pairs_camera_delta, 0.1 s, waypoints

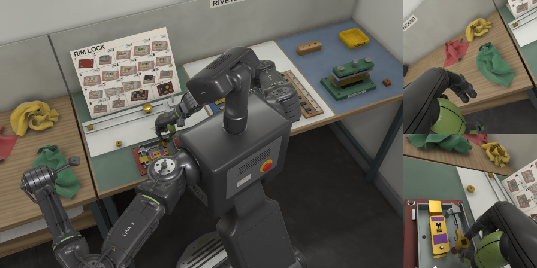R -147 19 1671, -7 76 64, -97 -21 15, 6, tips 15 31 124, 16 59 126, 6 45 63, -10 43 56, -22 42 51. L -457 170 1271, 3 64 77, 60 60 -53, 36, tips 15 -21 125, 24 -72 126, 6 -72 126, -10 -40 66, -22 -39 60. Base. Camera 2169, -2 -65 -76

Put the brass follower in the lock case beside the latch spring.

R: position x=+0 y=+3 z=+5 grip=-6 thumb thumb_x=+1 thumb_y=+8 thumb_z=-2 index index_x=+1 index_y=-9 index_z=-3 middle middle_x=+0 middle_y=+0 middle_z=+0 ring ring_x=+0 ring_y=+0 ring_z=+0 little little_x=+1 little_y=-1 little_z=+1 | L: position x=+0 y=+0 z=+0 rotation rx=+0.3 ry=+0.3 rz=+0.6 grip=+1 index index_x=+0 index_y=+0 index_z=+0 middle middle_x=+0 middle_y=+0 middle_z=+0 ring ring_x=+0 ring_y=+0 ring_z=+0 little little_x=+0 little_y=+0 little_z=+0 | base forward=+1 left=-1 turn_left=+0.0
